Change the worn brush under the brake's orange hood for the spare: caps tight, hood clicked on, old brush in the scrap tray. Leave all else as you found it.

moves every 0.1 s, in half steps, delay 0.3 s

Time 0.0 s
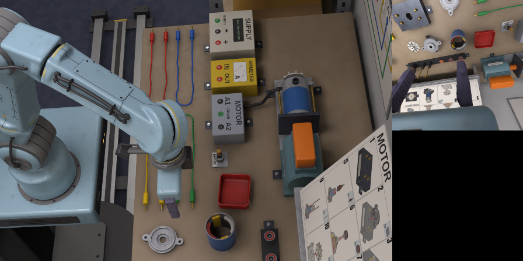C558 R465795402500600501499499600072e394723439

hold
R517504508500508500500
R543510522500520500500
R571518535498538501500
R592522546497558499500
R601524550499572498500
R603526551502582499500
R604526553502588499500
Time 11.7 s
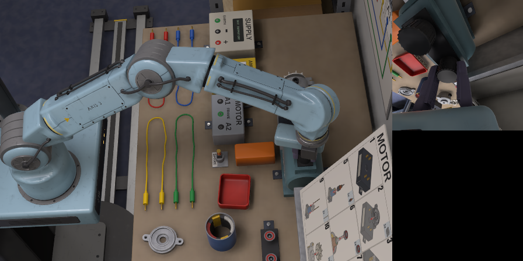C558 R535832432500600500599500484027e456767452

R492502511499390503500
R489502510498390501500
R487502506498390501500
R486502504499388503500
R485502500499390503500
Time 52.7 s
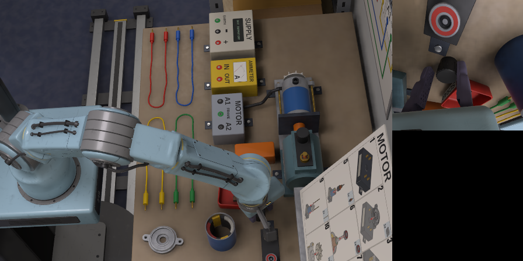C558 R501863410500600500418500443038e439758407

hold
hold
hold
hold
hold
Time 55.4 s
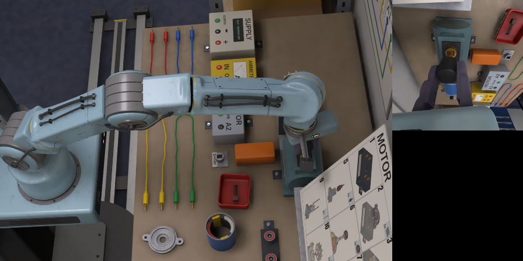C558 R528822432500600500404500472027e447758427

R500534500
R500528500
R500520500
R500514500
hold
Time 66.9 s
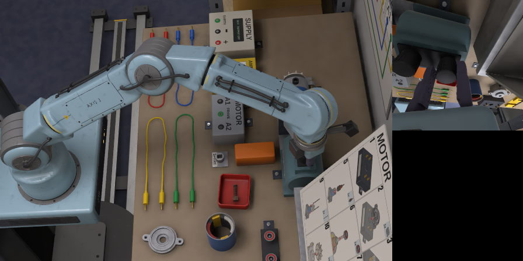C558 R534832429500600500554500416034e456767453

R503500516500390500500
R500500515500390500500
R498500514498388501500
R494500516498388501500
R491500513499390503500
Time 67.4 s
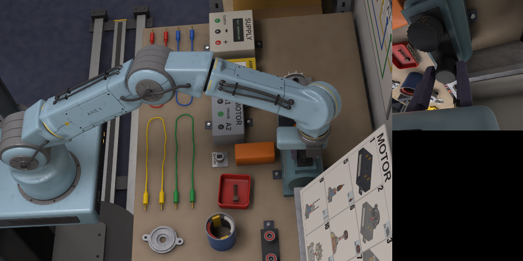C558 R535832433500600500600500506034e456767448

R487500510501390502500
R485500507500390500500
R485500505500390500500
R486500502498390501500
R486500498498390501500
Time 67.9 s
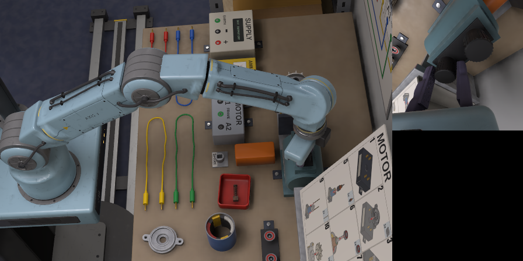C558 R533832436500600500544500590034e454763443

R484500494499392503500
R488502492501392502500
R489500492500394500500
R490498487500394500500
R493498485500396500500e494500463
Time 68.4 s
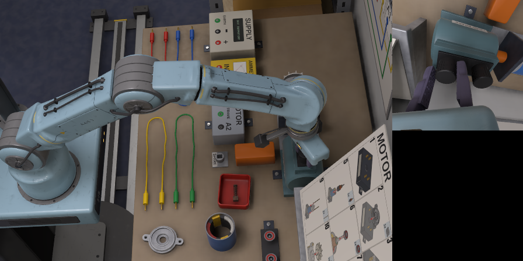C558 R529832436499600500444500583034e450759437

R498502486498396501500e498508463
R502502486498398501500e502510471
R505500491501428502500
R505500496501466502481
R502502499500488500500
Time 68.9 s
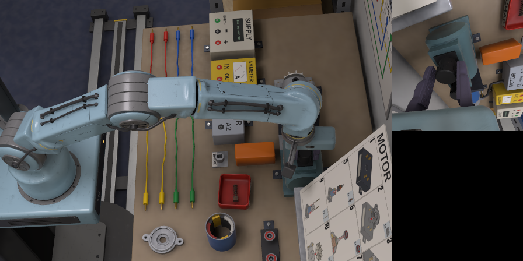C558 R527832432500600499400500497034e448759428

hold
hold
hold
R500500504500530500500
R500500509502574499500
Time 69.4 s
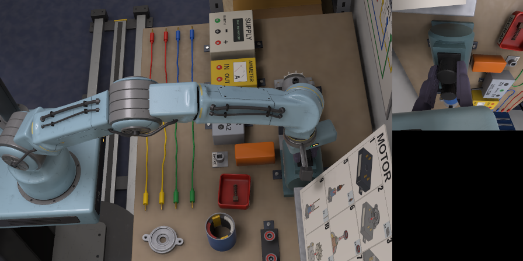C558 R528832431500600500404500472027e449760425

R501500513501596497500
R503500512501600497500
R505500511501602497500
R509500509499602498500
R511500508499606498500
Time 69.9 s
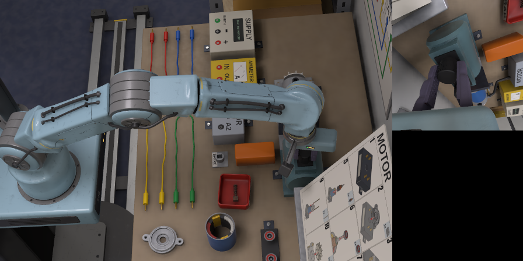C558 R528832433499600500404499527027e449760429

R512500508500610496500
R513500505498610496500
R514498502499610498500
R514498498499610498500
R514498496498610496500
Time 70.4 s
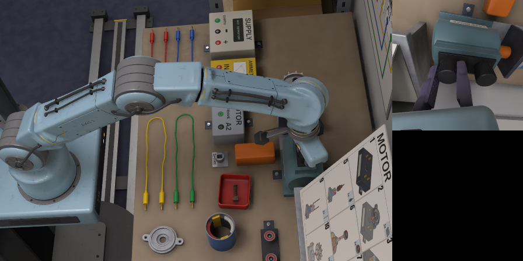C558 R530832436499600501472499596027e451760437

R512498492499612498500
R511498490499610498500
R510498489497612499500
R507498486499612498500
R502498486499612498500
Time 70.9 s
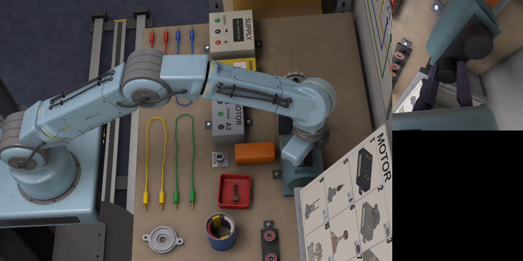C558 R534832435499600501570500571027e454763443

R500498487499610498500
R498498486499612498500
R494498487499612498500
R492498488499612498500
R489498492499610498500
